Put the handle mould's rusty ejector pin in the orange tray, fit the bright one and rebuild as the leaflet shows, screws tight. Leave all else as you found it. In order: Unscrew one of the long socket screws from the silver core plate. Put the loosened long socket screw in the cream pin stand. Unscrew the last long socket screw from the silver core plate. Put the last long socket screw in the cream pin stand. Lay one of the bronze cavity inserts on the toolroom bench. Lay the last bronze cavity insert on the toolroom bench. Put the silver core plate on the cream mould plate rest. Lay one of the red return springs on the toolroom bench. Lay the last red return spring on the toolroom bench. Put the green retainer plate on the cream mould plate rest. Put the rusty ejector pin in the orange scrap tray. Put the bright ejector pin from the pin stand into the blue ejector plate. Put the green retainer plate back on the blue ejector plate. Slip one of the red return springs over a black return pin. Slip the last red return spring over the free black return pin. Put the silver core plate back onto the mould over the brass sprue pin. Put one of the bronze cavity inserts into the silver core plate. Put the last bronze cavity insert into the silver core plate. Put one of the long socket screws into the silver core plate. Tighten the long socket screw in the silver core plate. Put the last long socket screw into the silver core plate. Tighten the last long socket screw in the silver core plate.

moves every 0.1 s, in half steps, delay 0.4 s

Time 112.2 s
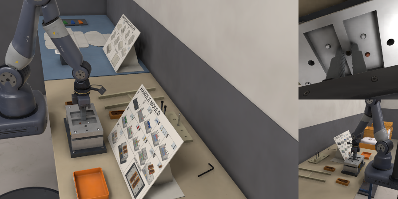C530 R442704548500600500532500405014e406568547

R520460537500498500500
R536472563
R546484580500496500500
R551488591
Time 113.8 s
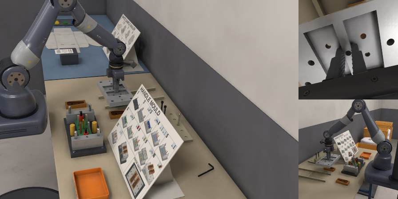C530 R475699608500600499539500408014e421582576

R551532587
R547532582501496497500
R534534559
R522530536
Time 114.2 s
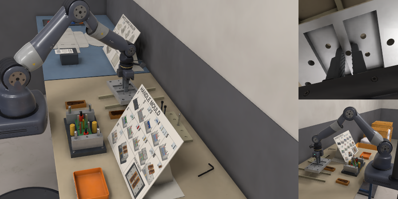C530 R484707625499600500541500409014e428593585

R511522515
R503510503
R499498498
hold
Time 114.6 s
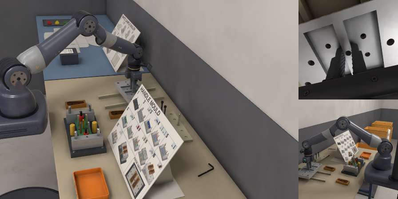C530 R493717641500600499543499410014e435610596

hold
hold
hold
R498492496
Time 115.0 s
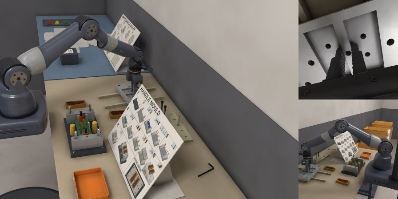C530 R494721642500600500543500410014e437615597

R498494496
hold
hold
R499502498500500500514
R499502498500500500509
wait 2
R496490495
R496470495
R490456487500506500508
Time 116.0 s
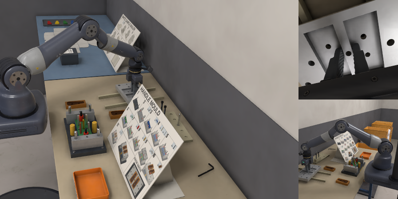C530 R494721642500600500543500410023e437616598

R478454468500518500500
R466462452500528500500
R457470442500534500500
R456476438500536500500
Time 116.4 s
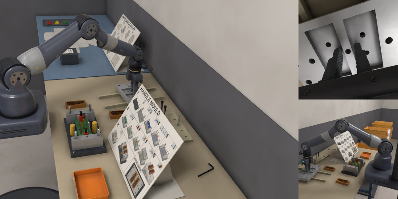C530 R494718642500600500543500410023e437614597

R456476438500536500500
R454478439500536500500
R454478439501536502500
R456478438501536502500
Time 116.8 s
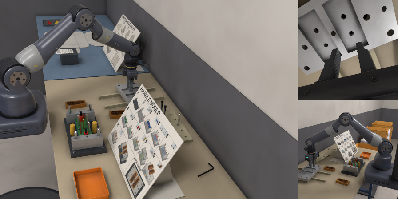C530 R487710633500600500525500403031e432601591

R457478440500538500500
R455480441498536501500
R454480439498536501500
R454478439500536500500
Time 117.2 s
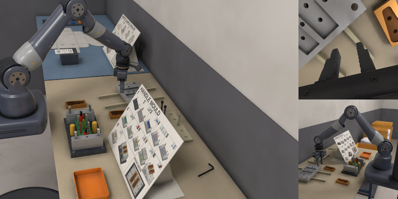C530 R478705620500600500498500400031e426589584

R455478441500536500500
R457480440500536500500
R457484440500536500500
R457488440500536500500
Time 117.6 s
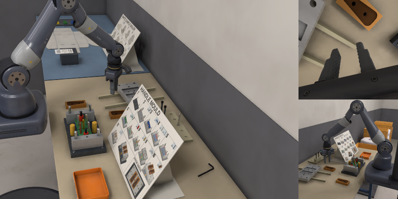C530 R468701607500600500470500405031e419580576

R455492441499536503500
R454494439499536503500
R457498440500536500500
R457500440500536500500
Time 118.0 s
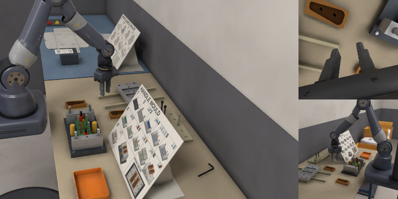C530 R458697595501600501445501417031e410573568

R455500441498536501500
R455500441498534501500
R457502442500534500500
R466508452500530500500
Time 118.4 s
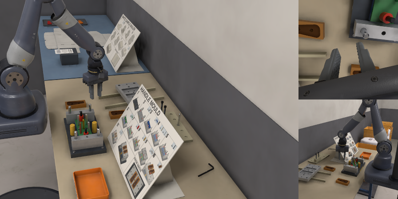C530 R448696580500600501422501438031e402567559

R474516465500522500500
R485516480498512501500
hold
R499500498500500500500
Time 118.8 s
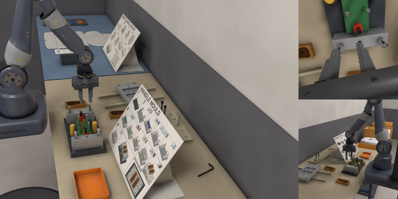C530 R439696569500600500410500457031e397565554

hold
hold
R502516499
R502532499
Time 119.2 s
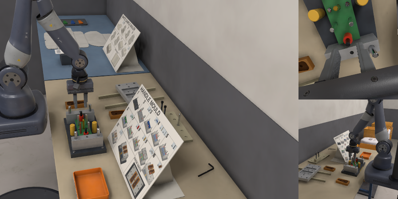C530 R436699564500600500405500468031e397565553

R500542500
R500544500
R499546498
R499542498
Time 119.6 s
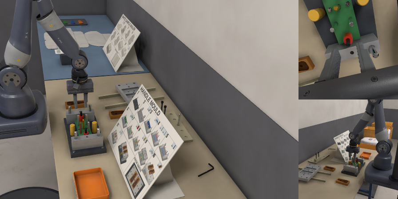C530 R436700564500600500405500467031e399566553

R500530500
R500518500
hold
hold
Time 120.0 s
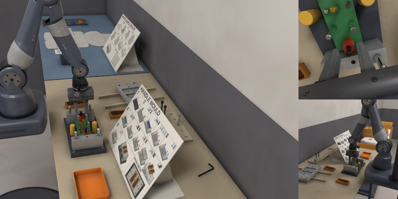C530 R436710564500600500405500467031e410570557

R499498498500500500468
hold
hold
hold
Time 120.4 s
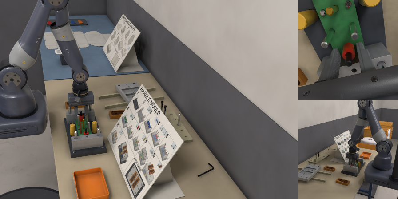C530 R436715564500600500405500467031e416574558

hold
R500494500
R499490498
R497488499
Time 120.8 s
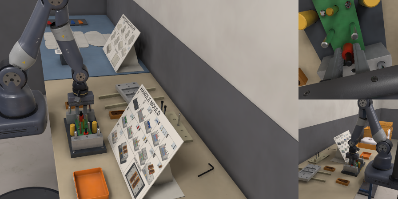C530 R436715564500600500405500467020e416574558

R497488499
R500492500
hold
hold
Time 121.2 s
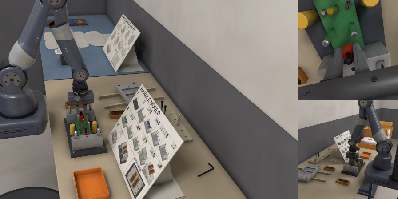C530 R436713564500600500405500467020e415573558

hold
R499478498
R499456498
R497442499
R500438500
